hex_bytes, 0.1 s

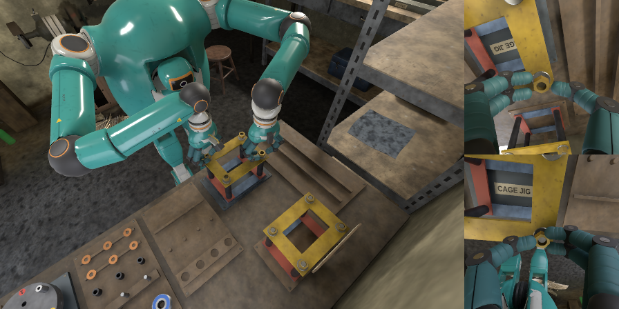R -103 570 419, 0 100 0, -69 0 -72, 11, tips 0 -15 129, 12 12 130, -12 14 131. L 68 572 425, 1 100 -1, 94 0 33, 23, tips 0 21 129, 12 -19 131, -12 -20 130. Base. Camera 705, -4 80 60, 100 5 0

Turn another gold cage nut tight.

7FF8038068007FE80BFFF80080080080080D80780080C809800800800800800800D09800800800800800800800800800800800800
